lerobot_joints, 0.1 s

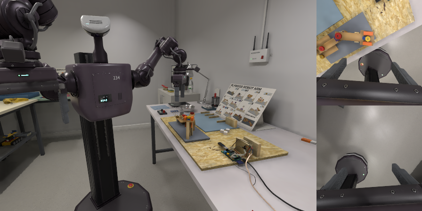R joints -12 139 27 106 -80 48 128, 425 -324 298, 0 0 -100, 0 -100 0, 110. L joints 10 133 16 134 -73 47 -10, 322 299 258, 0 0 -100, 43 -90 0, 110. Torso joints 591. Base. Camera 847 -339 410, -72 66 -23, 68 73 -3
{"right_j1.pos": -12.2, "right_j2.pos": 139.2, "right_j3.pos": 26.7, "right_j4.pos": 106.2, "right_j5.pos": -80.4, "right_j6.pos": 47.5, "right_j7.pos": 127.9, "right_grip.pos": 100, "left_j1.pos": 10.4, "left_j2.pos": 132.6, "left_j3.pos": 15.8, "left_j4.pos": 133.9, "left_j5.pos": -72.8, "left_j6.pos": 47.3, "left_j7.pos": -10.5, "left_grip.pos": 100, "t1.pos": 591.3, "forward.pos": 0.0, "left.pos": 0.0, "turn_left.pos": 0.0}

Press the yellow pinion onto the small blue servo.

{"done": true}
